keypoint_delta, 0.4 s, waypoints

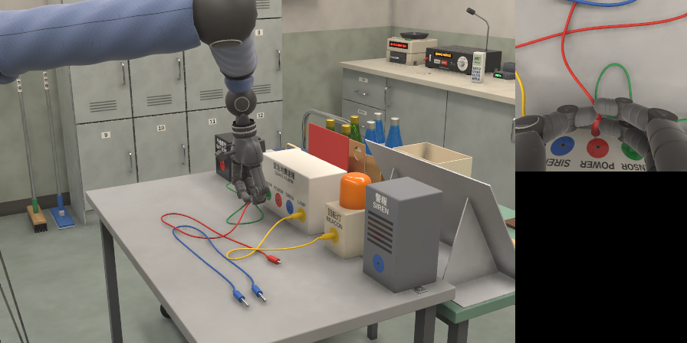R -23 562 1531, 9 100 4, -45 0 89, 0, tips 0 -17 161, 15 0 159, -15 8 162. Camera 620, -1 30 95, 100 2 0

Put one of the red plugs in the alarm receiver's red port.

R509512503502500502502500502t500524484i500486490m500478487
